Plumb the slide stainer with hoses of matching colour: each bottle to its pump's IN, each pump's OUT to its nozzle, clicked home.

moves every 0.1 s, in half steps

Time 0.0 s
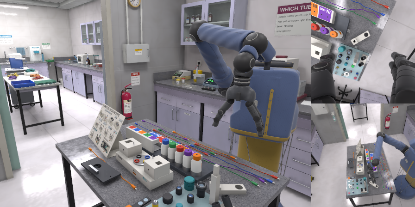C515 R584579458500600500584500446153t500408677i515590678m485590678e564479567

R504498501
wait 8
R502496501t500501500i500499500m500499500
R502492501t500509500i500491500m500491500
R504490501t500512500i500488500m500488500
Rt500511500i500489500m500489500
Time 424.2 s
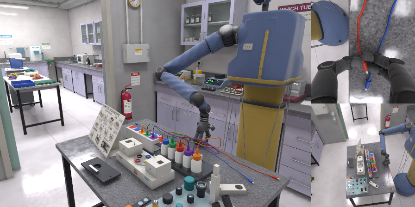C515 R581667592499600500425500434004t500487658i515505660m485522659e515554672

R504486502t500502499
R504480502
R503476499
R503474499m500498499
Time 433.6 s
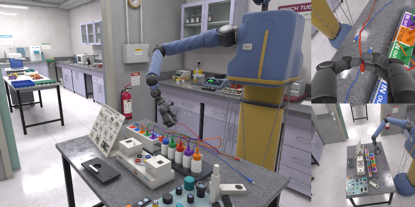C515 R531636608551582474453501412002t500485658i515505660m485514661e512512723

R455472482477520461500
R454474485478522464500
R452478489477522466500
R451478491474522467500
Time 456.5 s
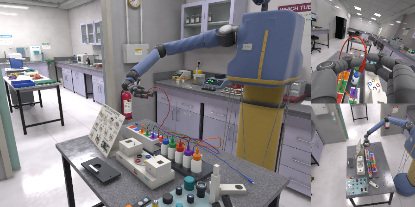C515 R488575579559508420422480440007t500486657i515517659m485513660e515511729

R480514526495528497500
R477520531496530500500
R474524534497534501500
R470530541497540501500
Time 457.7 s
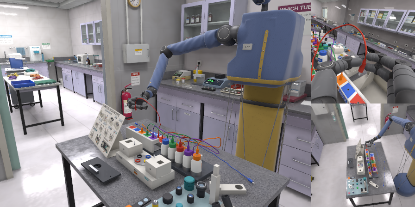C515 R464603605475505403406475523007t500486657i515517659m485513660e528515749

R472580528501532503500
R477580522501522503500
R484572514501512503500
R489556503501508503500
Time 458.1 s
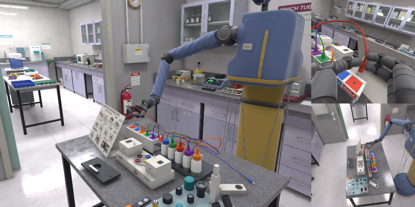C515 R457619610460504409411473538007t500486657i515517659m485513660e531528746

R495542497
R500526496502504501500
R500516496502504501500
R501508498
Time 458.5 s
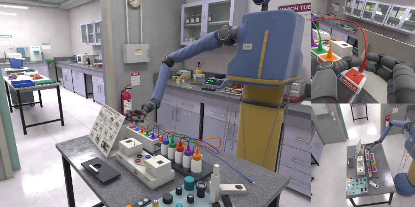C515 R456627610457505410413472541007t500486657i515517659m485513660e532535743

hold
hold
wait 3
R503494499
hold
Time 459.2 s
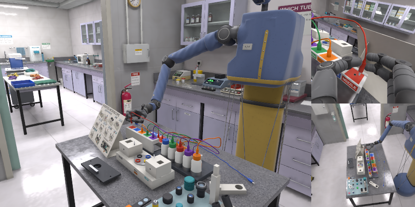C515 R456627610456505410413472541007t500486657i515517659m485513660e532536743

hold
hold
R509500496
R515502492498500499500
R513504491
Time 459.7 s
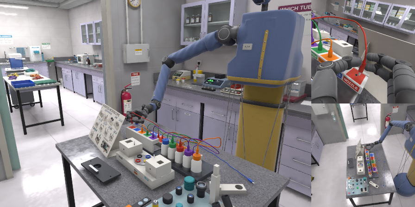C515 R457628609456505410413473541007t500486657i515517659m485513660e532536743

R509504491
R504504493
R500502496
R499500497
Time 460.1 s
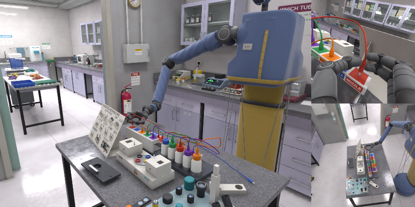C515 R457629607456504410413473541007t500486657i515517659m485513660e533538742

R501500498
R501500498501500498500
R501500498
R501500498
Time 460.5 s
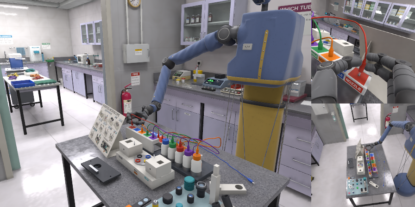C515 R457630607456505410413473541007t500486657i515517659m485513660e533539742

R502502496
hold
hold
hold
R503498499
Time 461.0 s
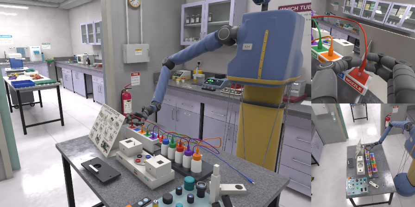C515 R457631606456505410413474541007t500486657i515517659m485513660e533540741

R501498498
R501498498
R501498498
hold
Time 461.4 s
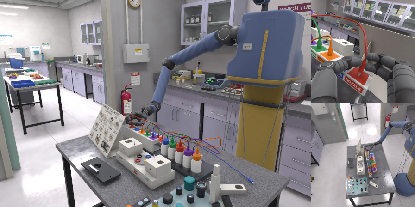C515 R456631606456505410413474541007t500486657i515517659m485513660e533540741

hold
hold
R503498499
R501500498
R501500498
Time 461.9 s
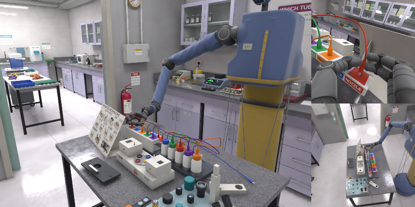C515 R456632606456505410413474541007t500486657i515517659m485513660e533541741

R501500498
hold
hold
hold
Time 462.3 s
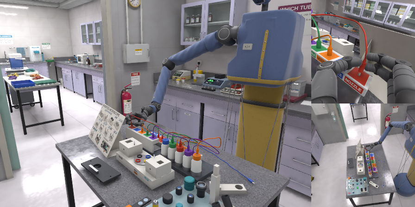C515 R456632606456505410413474541007t500486657i515517659m485513660e533541740

R504500505t500509496i500494497m500490496
R507502508t500511494i500492496m500488495
R509504509t500511494
R509506509t500511494m500487494
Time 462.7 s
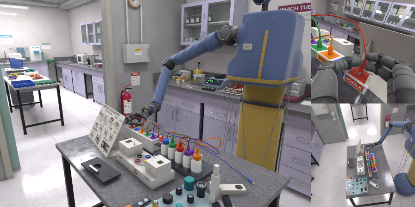C515 R457632607456505410413473541004t500488657i515515659m485513661e533541741

R509508509
R507508508i500493497
Rt500511494
R504504505
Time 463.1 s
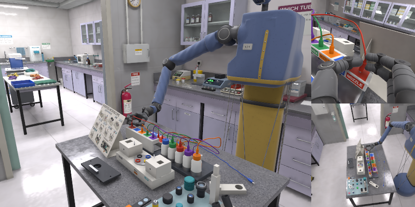C515 R457633608457505410413473541004t500488657i515514658m485514661e533541741

R504504505500500500500
hold
hold
R504510505e498510490
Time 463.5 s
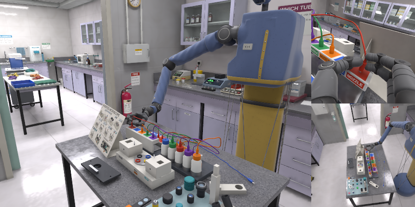C515 R457633608457504410413474541004t500488657i515515658m485514662e534541741

R504518505
R504522505
R504526505
R504522505
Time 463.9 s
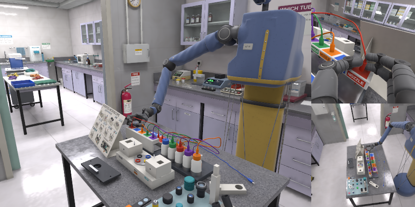C515 R457634607457504410413473541004t500489657i515515658m485514662e533543739

hold
R505518507
R504516509
R505508507
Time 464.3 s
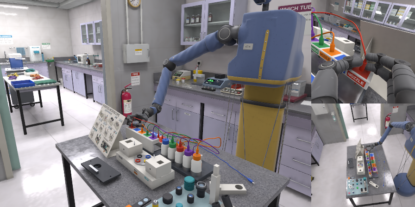C515 R457634608456504410413473541004t500489658i515514658m485514662e533543739

R504498506
R504496506t500511493i500493497m500485492
hold
hold
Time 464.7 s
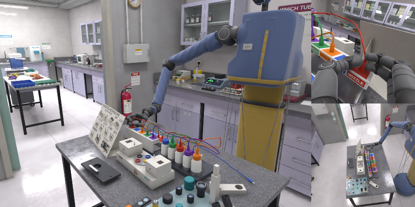C515 R457634608457505410413474541004t500488658i515514658m485514662e533542740

R504498502t500510494i500494497m500487493
R503498499t500503497i500498499m500493495
Rt500495500i500502501m500501498
R504496502t500493501i500503502m500503499
